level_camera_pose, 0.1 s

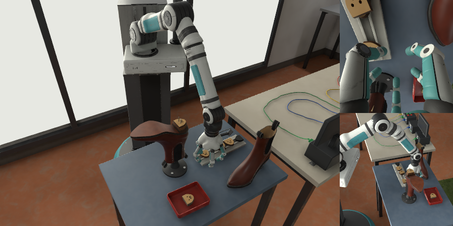R 171 876 791, 0 100 0, -52 0 -85, 72, tips 0 -44 147, 42 -13 147, 25 36 147, -26 36 147, -42 -14 147. Base. Camera 951, 0 62 79, 100 0 0
R543719448500600500448500415072t500500500i500500500m500500500r500500500l500500500 B500500500

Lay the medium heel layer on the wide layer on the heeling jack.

R542719455500600500426500433071
